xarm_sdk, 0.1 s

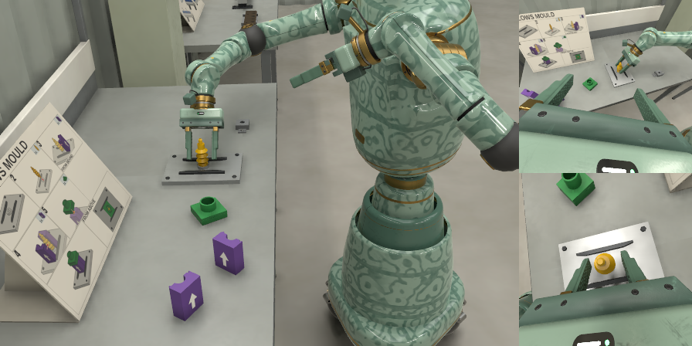R 609 18 908, 19 56 -81, 95 -31 1, 54. L 403 267 1192, 71 -50 -50, -65 -73 -20, 110. Base. Camera 784 1359 1664, -20 -83 -52, -96 26 -5
right.set_servo_cartesian([608.9, 17.7, 908.0, 179.3, -36.2, 72.1])
right.set_gripper_position(419)
left.set_servo_cartesian([402.5, 267.5, 1191.7, -158.5, -57.7, -59.9])
left.set_gripper_position(850)
base.move(0.0, 0.0, 0.0)

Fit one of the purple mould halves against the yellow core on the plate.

right.set_servo_cartesian([605.8, 9.5, 915.1, 179.2, -36.0, 71.9])
left.set_servo_cartesian([402.5, 267.3, 1191.7, -158.5, -57.7, -59.9])
